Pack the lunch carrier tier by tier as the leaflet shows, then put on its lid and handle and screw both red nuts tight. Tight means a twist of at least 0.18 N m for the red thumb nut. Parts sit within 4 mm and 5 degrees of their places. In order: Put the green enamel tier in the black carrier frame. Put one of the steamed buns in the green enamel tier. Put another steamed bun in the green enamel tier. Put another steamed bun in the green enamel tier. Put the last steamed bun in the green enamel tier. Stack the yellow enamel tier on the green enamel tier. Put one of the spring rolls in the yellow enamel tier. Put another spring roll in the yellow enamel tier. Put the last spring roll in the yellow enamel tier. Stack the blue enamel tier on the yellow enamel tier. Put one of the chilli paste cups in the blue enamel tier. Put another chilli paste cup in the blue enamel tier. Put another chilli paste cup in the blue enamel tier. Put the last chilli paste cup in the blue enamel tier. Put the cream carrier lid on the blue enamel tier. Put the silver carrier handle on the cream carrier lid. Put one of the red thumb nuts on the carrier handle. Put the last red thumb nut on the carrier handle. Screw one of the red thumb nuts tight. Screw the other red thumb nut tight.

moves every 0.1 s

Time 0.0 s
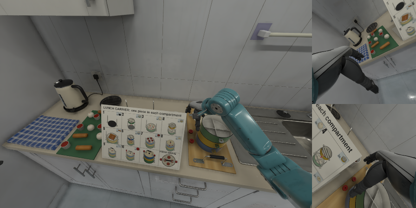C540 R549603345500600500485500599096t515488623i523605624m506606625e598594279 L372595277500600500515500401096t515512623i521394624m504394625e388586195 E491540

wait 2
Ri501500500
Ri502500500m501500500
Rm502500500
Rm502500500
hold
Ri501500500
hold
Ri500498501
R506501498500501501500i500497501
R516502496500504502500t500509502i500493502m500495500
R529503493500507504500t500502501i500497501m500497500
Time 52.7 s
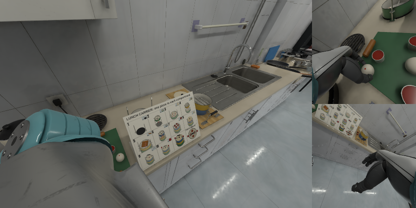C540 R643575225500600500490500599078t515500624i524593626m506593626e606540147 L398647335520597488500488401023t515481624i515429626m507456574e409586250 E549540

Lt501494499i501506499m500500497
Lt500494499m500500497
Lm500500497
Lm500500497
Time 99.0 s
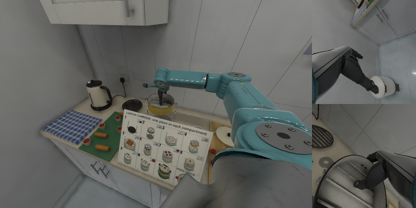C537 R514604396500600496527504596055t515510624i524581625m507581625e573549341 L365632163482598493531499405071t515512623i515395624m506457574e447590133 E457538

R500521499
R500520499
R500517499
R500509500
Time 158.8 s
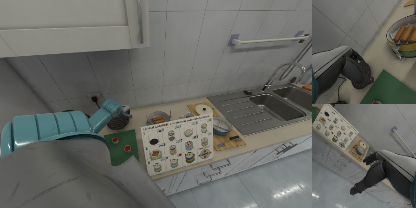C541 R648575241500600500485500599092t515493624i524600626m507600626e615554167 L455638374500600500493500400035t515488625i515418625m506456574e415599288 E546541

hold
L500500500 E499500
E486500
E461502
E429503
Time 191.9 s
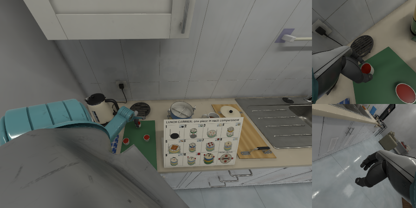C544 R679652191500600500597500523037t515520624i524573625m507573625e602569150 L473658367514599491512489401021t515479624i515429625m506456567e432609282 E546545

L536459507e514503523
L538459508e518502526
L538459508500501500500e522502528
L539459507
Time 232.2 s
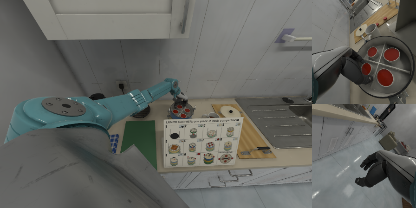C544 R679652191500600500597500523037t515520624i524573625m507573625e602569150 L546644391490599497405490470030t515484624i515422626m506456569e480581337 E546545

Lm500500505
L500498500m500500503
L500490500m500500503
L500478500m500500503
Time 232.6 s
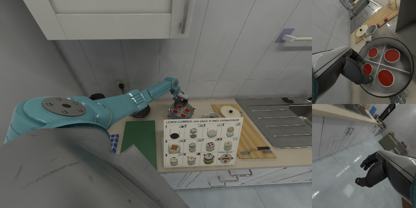C544 R679652191500600500597500523037t515520624i524573625m507573625e602569150 L546641391491600497405490470030t515484624i515422625m506456574e479581337 E546545

L501464499m500500501
L503455498500501500500
L512456490500503498500
L523462481500504497500
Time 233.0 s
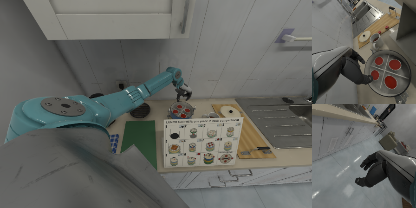C544 R679652191500600500597500523037t515520624i524573625m507573625e602569150 L550624388492600498404492473030t515484624i515422625m506456574e475578339 E546545

L532472473500505497500
L537481469501506496500
L537487469501507496500
L535489472500507496500e516498496
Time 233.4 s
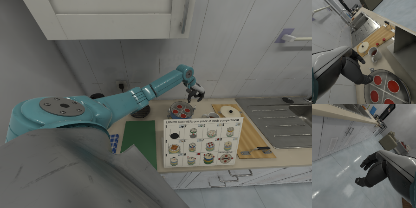C544 R679652191500600500597500523037t515520624i524573625m507573625e602569150 L564616376497600500402497481030t515484624i515422625m506456574e480579338 E546545

L527491478500505497500
L519494485500503497500
L510497492
L503499497
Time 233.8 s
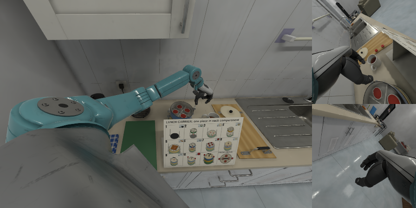C544 R679652191500600500597500523037t515520624i524573625m507573625e602569150 L571614370500600500401500485030t515484624i515422625m506456574e485578337 E546545

hold
hold
hold
E493500
E473500
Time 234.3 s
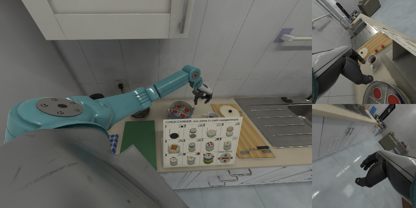C544 R679652194500600500597500525037t515520624i524573625m507573625e603569152 L569614371500600500401500483030t515484624i515422625m506456574e483578336 E545545

E443500
E410500
E381500
E361500
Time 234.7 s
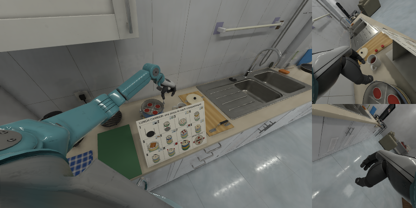C544 R680652265500600499580500560037t515520624i524573625m507573625e626569197 L511614386500600500415500447030t515484624i515422625m506456574e444578321 E522545

E351500
E352500
E365500
E388500
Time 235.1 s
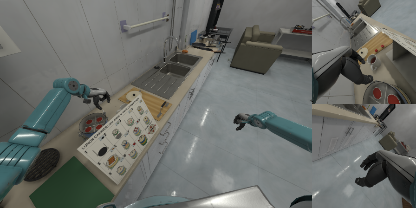C544 R628652363500600500530500595037t515520624i524573625m507573625e623569276 L419614363500600500462500407030t515484624i515422625m506456574e403578271 E487545

E420500
E454500
hold
hold
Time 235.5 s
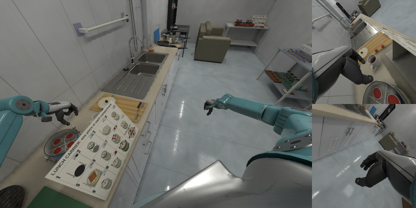C544 R597652387500600500509500600037t515520624i524573625m507573625e611569300 L393614342500600500483500402030t515484624i515422625m506456574e397578249 E474545

hold
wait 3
B500499501
B500497505
B501494512
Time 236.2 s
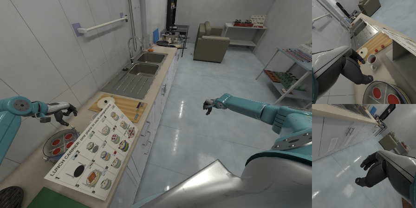C544 R596651387500600500509500600037t515520624i524573625m507573625e610569301 L392614342500600500483500401030t515484624i515422625m506456574e397578249 E474545

B502490520
B502486528
B503482535
B504479542
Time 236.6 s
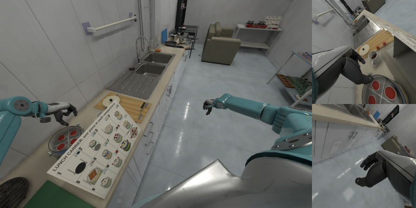C544 R596651387500600500509500600037t515520624i524573625m507573625e610569301 L392614342500600500483500401030t515484624i515422625m506456574e397578249 E474545

B505476548
B505472554
B506469560
B506467566
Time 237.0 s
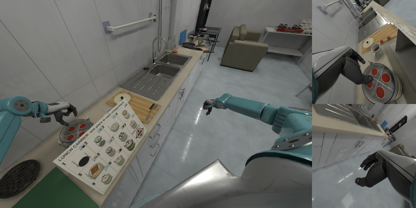C544 R596651387500600500509500600037t515520624i524573625m507573625e610569301 L392614342500600500483500401030t515484624i515422625m506456574e397578249 E474545

B507465570
B508463574
B508462577
B508461579
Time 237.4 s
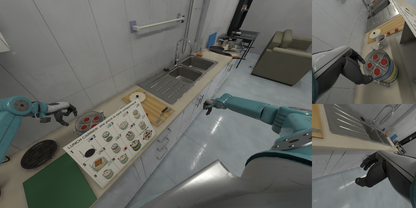C544 R596652387500600499509501600037t515520624i524573625m507573625e610569301 L392614342500600500483500401030t515484624i515422625m506456574e397578249 E474545

B509459581
B509458583
B509458584
B509459583
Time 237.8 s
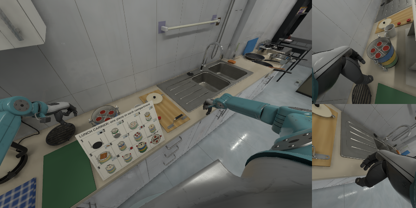C544 R596652387500600499509501600037t515520624i524573625m507573625e610569301 L392614342500600500483500401030t515484624i515422625m506456574e396578249 E474545

B509459582
B509460580
B508461578
B508463575
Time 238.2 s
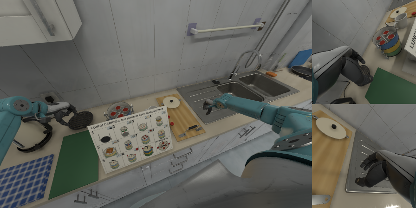C544 R596652387500600499509501600037t515520624i524573625m507573625e610569301 L392614342500600500483500401030t515484624i515422625m506456574e396578249 E474545

B507465571
B507467566
B506469561
B505471556
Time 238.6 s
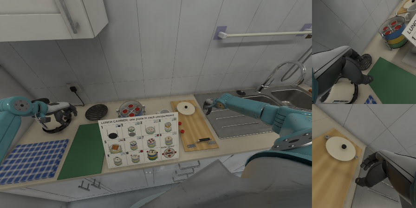C544 R596652387500600499509501600037t515520624i524573625m507573625e610569301 L392614342500600500483500401030t515484624i515422625m506456574e397578249 E474545

B504475551
B504478544
B504481537
B503485530
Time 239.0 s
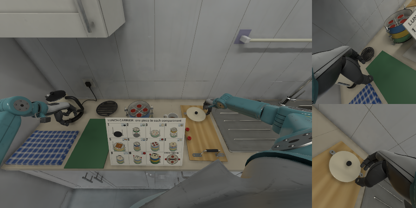C544 R596652387500600499509501600037t515520624i524573625m507573625e610569301 L392614342501600500483500401030t515484624i515422625m506456574e397578249 E474545

B502489522
B501493514
B500496507
hold
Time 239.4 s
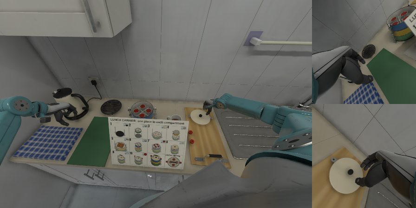C544 R596652387500600499509501600037t515520624i524573625m507573625e610569301 L392614342500600500483500401030t515484624i515422625m506456574e397578249 E474545

hold
hold
hold
hold
hold
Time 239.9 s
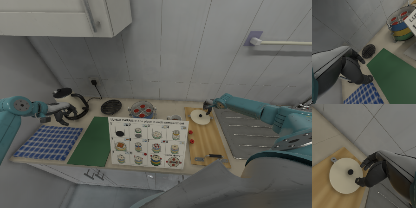C544 R596652387500600500509500600037t515520624i524573625m507573625e610569301 L392614342500600500483500401030t515484624i515422625m506456574e397578249 E474545

Re499504498
Re498510495
Re498513492
Re497516492
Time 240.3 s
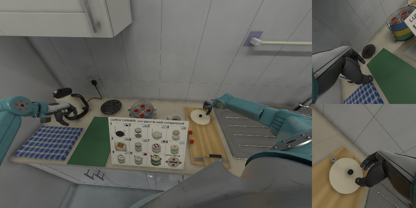C544 R596652387500600500509500600037t515520624i524573625m507573625e610572299 L392614342500600500483500401030t515484624i515422625m506456574e397578249 E474545

Re495518491
Re493518491
Re492519492
Re490519492
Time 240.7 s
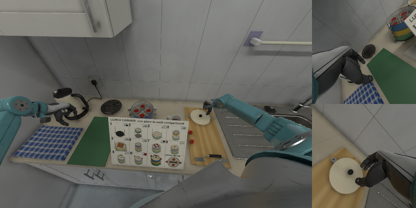C544 R596652387500600500509500600037t515520624i524573625m507573625e607580296 L392614342500600500483500401030t515484624i515422625m506456574e397578249 E474545

Re491516494
hold
hold
hold
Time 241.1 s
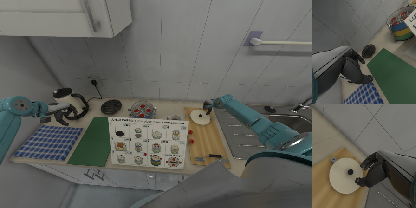C544 R596652387500600499509501600037t515520624i524573625m507573625e605584294 L392614342500600500483500401030t515484624i515422625m506456574e397578249 E474545

R498507503
R496515507500501500500
R494522510500502500500
R493524511501503500500
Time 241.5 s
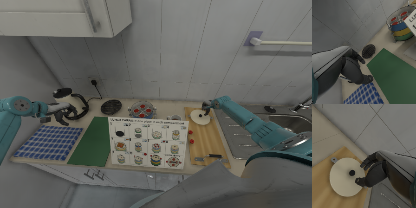C544 R595657390500600499510501599037t515520624i524573625m507573625e600586297 L392614342500600500483500401030t515484624i515422625m506456574e397578249 E474545

R494521509
R495516506
R497508504
hold
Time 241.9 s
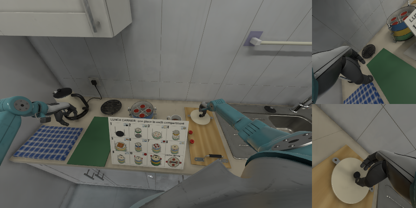C544 R593664392500600500512500599037t515520624i524573625m507573625e593589301 L392614342500600500483500401030t515484624i515422625m506456574e397578249 E474545

hold
hold
hold
R501508499
R501516499
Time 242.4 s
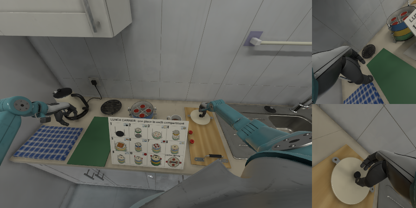C544 R593666392500600500512500599037t515520624i524573625m507573625e592589301 L392614342500600500483500401030t515484624i515422625m506456574e397578249 E474545

R500519500
R499515501
R499509500
hold
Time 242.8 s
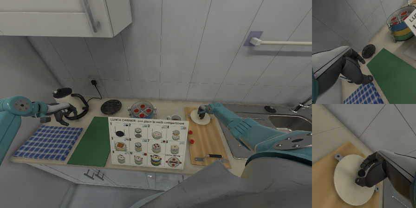C544 R593671392500600500512500599037t515520624i524573625m507573625e588590304 L392614342500600500483500401030t515484624i515422625m506456574e397578249 E474545

hold
Rt500503500i500497500m500498500
Rt500505500i500495500m500496500
Rt500505500i500495500m500496500
Rt500505500i500495500m500496500
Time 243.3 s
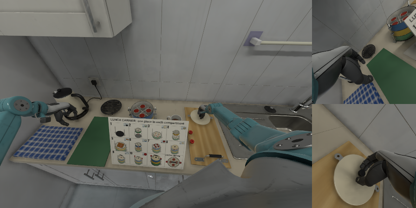C544 R593671392500600500512500599029t515525624i524569626m507570625e588590304 L392614342500600500483500401030t515484624i515422625m506456574e397578249 E474545

Rt500505500i500495500m500496500
Rt500504500i500495500m500496500
Rt500504500i500494500m500496500
Rt500499500i500494500m500496500
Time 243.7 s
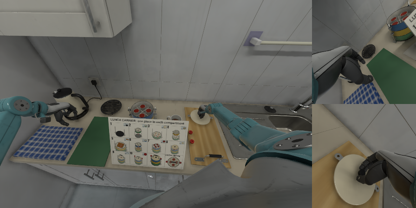C544 R593671392500600500512500599020t515529625i524563626m507565625e588590304 L392614342500600500483500401030t515484624i515422625m506456574e397578249 E474545

Rt500499500i500499500m500496501
Rm500495500
Rm500495500
Rt500505499i499496499m500499499
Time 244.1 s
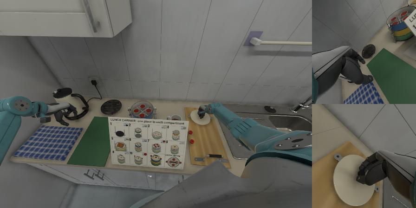C544 R593671392500600500512500599019t515527625i524562626m507561626e588590304 L392614342500600500483500401030t515484624i515422625m506456574e397578249 E474545

Rt500510497i499494498m499498498
Rt500511497i499494498
Rt500507498i500496499
hold
R500500500
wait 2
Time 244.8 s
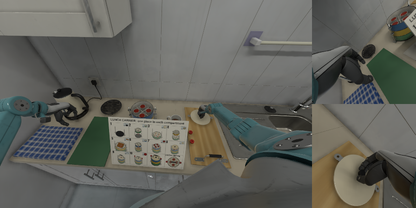C544 R593671392500600500512500599017t515529624i524560625m506561625e588590304 L392614342500600500483500401030t515484624i515422625m506456574e397578249 E474545

R500489500
R500476500t501506499
R499461500
R495452499
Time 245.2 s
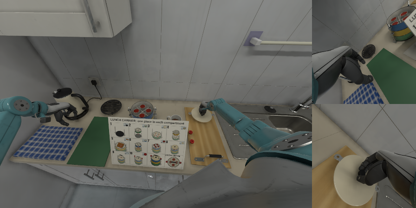C544 R592660392500600500512500599017t515529624i524560625m506562625e594589300 L392614342500600500483500401030t515484624i515422625m506456574e397578249 E474545

R486449499i499496499
R475452498500499501500t501507498
R465458496500498501500
R458464495499498500500
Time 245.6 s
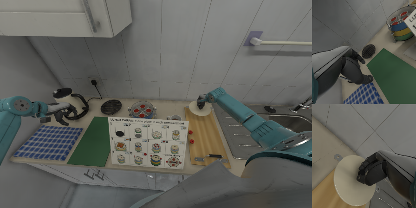C544 R581641391500600501510499599017t515529624i524560626m506562625e601585297 L392614342500600500483500401030t515484624i515422625m506456574e397578249 E474545

R455468495499498500500t501507499
R453470496500498500500
R451473495500498500500
R450475495500498500500
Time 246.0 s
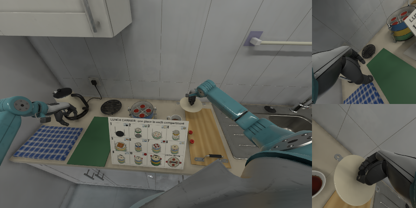C544 R561629389500600501508499600017t515529625i524560626m506562625e597586300 L392614342500600500483500401030t515484624i515422625m506456574e397578249 E474545

R448479494500498501500
R448483495500498501500
R447487495500498500500
R446490495500498500500
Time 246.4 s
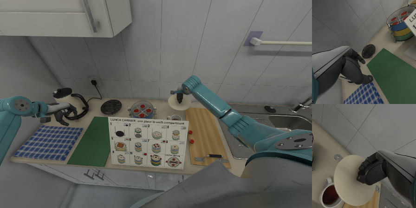C544 R540623387500600501505499600017t515529625i524560626m506562625e586589306 L392614342500600500483500401030t515484624i515422625m506456574e397578249 E474545

R445494494500498500500
R445497494500498500500
R445498495500498500500
R445497495e461500511
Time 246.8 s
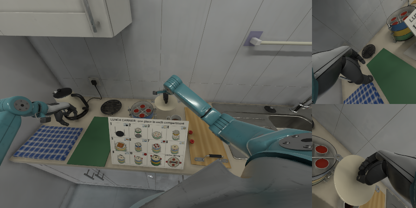C544 R517622385500600501503499600017t515529625i524560626m506562625e570592311 L392614342500600500483500401030t515484624i515422625m506456574e397578249 E474545

R445498494500498500500e461498510
R445498494e459497507
R445498494500498501500e457495505
R446498495
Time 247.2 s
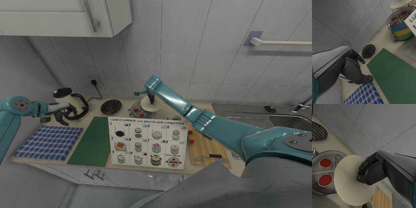C544 R494621383500600500500500600017t515529625i524560626m506562625e553590314 L392614342500600500483500401030t515484624i515422625m506456574e397578249 E474545

R451501495501498500500
R459505496i499495498m501498499
R475512497
R488515499
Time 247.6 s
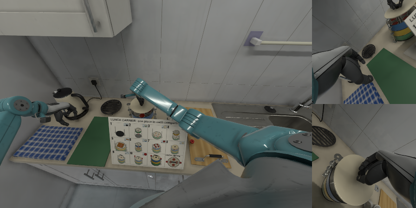C544 R480624382501600501499499600017t515529625i524560625m507562625e539588314 L392614342500600500483500401030t515484624i515422625m506456574e397578249 E474545

R497512499
hold
R500500500
hold
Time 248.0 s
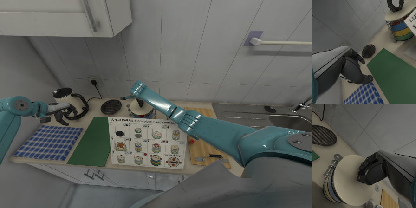C544 R479627382500600501499499600017t515529625i524560625m507562625e538588314 L392614342500600500483500401030t515484624i515422625m506456574e397578249 E474545

hold
R501501501499500501500
R501503501
R501503500499500501500
